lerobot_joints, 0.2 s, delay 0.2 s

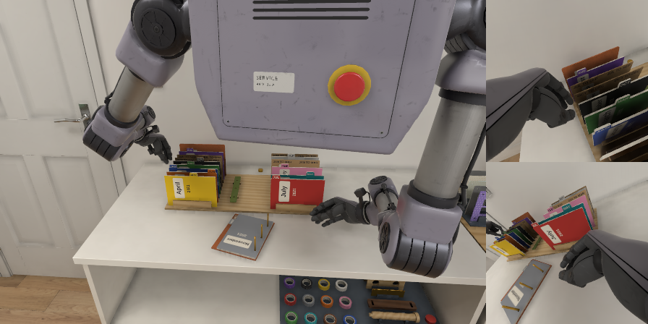R joints -12 -5 93 59 -59 -6, 352 -32 82, -19 86 -47, 98 13 -15, 4, tips 15 37 125, 21 57 125, 5 57 125, -12 57 122, -30 58 110. L joints 10 41 69 65 -48 -9, 506 530 140, 6 -34 -94, -99 -16 -1, 9, tips 15 -35 124, 22 -59 125, 5 -59 125, -11 -40 66, -27 -38 59. Torso joints 713. Base. Camera -479 -27 690, 86 23 -46, 25 -97 -2
{"right_j1.pos": -12.4, "right_j2.pos": -4.8, "right_j3.pos": 92.6, "right_j4.pos": 58.7, "right_j5.pos": -59.4, "right_j6.pos": -5.8, "right_grip.pos": 5, "right_thumb_x.pos": 15.1, "right_thumb_y.pos": 37.1, "right_thumb_z.pos": 124.6, "right_index_x.pos": 21.3, "right_index_y.pos": 56.6, "right_index_z.pos": 125.3, "right_middle_x.pos": 5.0, "right_middle_y.pos": 56.5, "right_middle_z.pos": 124.9, "right_ring_x.pos": -11.6, "right_ring_y.pos": 56.9, "right_ring_z.pos": 121.7, "right_little_x.pos": -30.3, "right_little_y.pos": 57.7, "right_little_z.pos": 109.5, "left_j1.pos": 9.7, "left_j2.pos": 40.5, "left_j3.pos": 68.6, "left_j4.pos": 65.5, "left_j5.pos": -48.0, "left_j6.pos": -8.8, "left_grip.pos": 9, "left_thumb_x.pos": 14.7, "left_thumb_y.pos": -35.3, "left_thumb_z.pos": 123.8, "left_index_x.pos": 21.5, "left_index_y.pos": -59.3, "left_index_z.pos": 125.0, "left_middle_x.pos": 5.0, "left_middle_y.pos": -58.6, "left_middle_z.pos": 125.3, "left_ring_x.pos": -11.3, "left_ring_y.pos": -40.4, "left_ring_z.pos": 65.6, "left_little_x.pos": -27.1, "left_little_y.pos": -37.6, "left_little_z.pos": 59.2, "t1.pos": 713.0, "forward.pos": 0.0, "left.pos": 0.0, "turn_left.pos": 0.0}

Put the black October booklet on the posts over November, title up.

{"right_j1.pos": -12.3, "right_j2.pos": -4.8, "right_j3.pos": 92.6, "right_j4.pos": 58.7, "right_j5.pos": -59.4, "right_j6.pos": -5.9, "right_grip.pos": 5, "right_thumb_x.pos": 15.2, "right_thumb_y.pos": 37.1, "right_thumb_z.pos": 124.7, "right_index_x.pos": 21.2, "right_index_y.pos": 56.7, "right_index_z.pos": 125.0, "right_middle_x.pos": 5.0, "right_middle_y.pos": 55.7, "right_middle_z.pos": 124.9, "right_ring_x.pos": -11.9, "right_ring_y.pos": 57.0, "right_ring_z.pos": 121.7, "right_little_x.pos": -30.6, "right_little_y.pos": 58.1, "right_little_z.pos": 109.5, "left_j1.pos": 9.2, "left_j2.pos": 37.9, "left_j3.pos": 70.8, "left_j4.pos": 61.3, "left_j5.pos": -47.9, "left_j6.pos": -6.2, "left_grip.pos": 9, "left_thumb_x.pos": 14.7, "left_thumb_y.pos": -35.2, "left_thumb_z.pos": 123.9, "left_index_x.pos": 21.2, "left_index_y.pos": -58.7, "left_index_z.pos": 125.4, "left_middle_x.pos": 5.0, "left_middle_y.pos": -58.6, "left_middle_z.pos": 125.2, "left_ring_x.pos": -11.4, "left_ring_y.pos": -40.0, "left_ring_z.pos": 65.4, "left_little_x.pos": -27.1, "left_little_y.pos": -37.7, "left_little_z.pos": 59.2, "t1.pos": 713.0, "forward.pos": -0.1, "left.pos": 0.1, "turn_left.pos": 0.0}
